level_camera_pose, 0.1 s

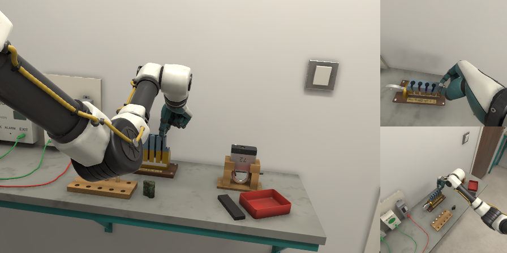R -57 304 924, -32 94 13, 40 0 92, 2, tips 15 34 124, 16 57 126, 6 45 63, -10 43 56, -22 42 50. Base. Camera 441, 2 29 96, 100 -7 0
R486576481468594513540500592002t500500500i500500500m500500500r500500500l500500500 B500500500

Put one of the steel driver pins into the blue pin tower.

R486575481468594513540500592007t500496500i499504500l501500500
